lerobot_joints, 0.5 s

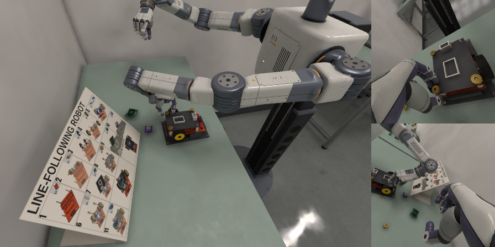R joints 65 58 -38 78 115 -82 -52, 588 -320 287, 12 32 -94, 35 87 34, 27, tips 17 18 106, 16 76 107, 6 44 74, -10 40 66, -22 39 59. L joints 81 -9 -88 29 113 -106 -124, 556 -42 87, 0 0 -100, 96 27 0, 25, tips 15 -27 124, 24 -67 125, 6 -67 125, -10 -42 59, -22 -40 53. Torso joints 721. Base. Camera 646 549 657, -20 -65 -73, -97 25 4
{"right_j1.pos": 64.6, "right_j2.pos": 57.5, "right_j3.pos": -37.6, "right_j4.pos": 77.6, "right_j5.pos": 115.3, "right_j6.pos": -81.6, "right_j7.pos": -51.5, "right_grip.pos": 28, "right_thumb_x.pos": 16.5, "right_thumb_y.pos": 17.7, "right_thumb_z.pos": 106.3, "right_index_x.pos": 16.2, "right_index_y.pos": 76.0, "right_index_z.pos": 107.2, "right_middle_x.pos": 6.2, "right_middle_y.pos": 43.7, "right_middle_z.pos": 74.2, "right_ring_x.pos": -10.0, "right_ring_y.pos": 40.4, "right_ring_z.pos": 65.8, "right_little_x.pos": -21.6, "right_little_y.pos": 39.3, "right_little_z.pos": 59.2, "left_j1.pos": 80.9, "left_j2.pos": -8.9, "left_j3.pos": -88.2, "left_j4.pos": 28.8, "left_j5.pos": 113.2, "left_j6.pos": -105.6, "left_j7.pos": -124.1, "left_grip.pos": 26, "left_thumb_x.pos": 15.4, "left_thumb_y.pos": -27.0, "left_thumb_z.pos": 124.1, "left_index_x.pos": 24.1, "left_index_y.pos": -66.9, "left_index_z.pos": 125.5, "left_middle_x.pos": 5.7, "left_middle_y.pos": -66.7, "left_middle_z.pos": 125.0, "left_ring_x.pos": -10.0, "left_ring_y.pos": -41.5, "left_ring_z.pos": 58.7, "left_little_x.pos": -21.9, "left_little_y.pos": -40.2, "left_little_z.pos": 53.4, "t1.pos": 721.0, "forward.pos": 0.0, "left.pos": 0.0, "turn_left.pos": 0.0}

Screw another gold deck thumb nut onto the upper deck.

{"right_j1.pos": 64.7, "right_j2.pos": 57.5, "right_j3.pos": -37.7, "right_j4.pos": 77.8, "right_j5.pos": 115.2, "right_j6.pos": -81.5, "right_j7.pos": -51.3, "right_grip.pos": 28, "right_thumb_x.pos": 16.6, "right_thumb_y.pos": 17.6, "right_thumb_z.pos": 106.2, "right_index_x.pos": 16.2, "right_index_y.pos": 75.9, "right_index_z.pos": 107.3, "right_middle_x.pos": 6.3, "right_middle_y.pos": 43.7, "right_middle_z.pos": 74.3, "right_ring_x.pos": -10.1, "right_ring_y.pos": 40.3, "right_ring_z.pos": 65.4, "right_little_x.pos": -21.1, "right_little_y.pos": 39.4, "right_little_z.pos": 59.3, "left_j1.pos": 80.8, "left_j2.pos": -2.5, "left_j3.pos": -88.1, "left_j4.pos": 39.1, "left_j5.pos": 116.7, "left_j6.pos": -97.7, "left_j7.pos": -110.8, "left_grip.pos": 27, "left_thumb_x.pos": 15.6, "left_thumb_y.pos": -25.9, "left_thumb_z.pos": 124.1, "left_index_x.pos": 23.2, "left_index_y.pos": -67.1, "left_index_z.pos": 125.5, "left_middle_x.pos": 6.6, "left_middle_y.pos": -66.7, "left_middle_z.pos": 125.0, "left_ring_x.pos": -10.0, "left_ring_y.pos": -41.3, "left_ring_z.pos": 64.0, "left_little_x.pos": -21.4, "left_little_y.pos": -39.3, "left_little_z.pos": 59.1, "t1.pos": 720.9, "forward.pos": 0.0, "left.pos": 0.1, "turn_left.pos": 0.0}
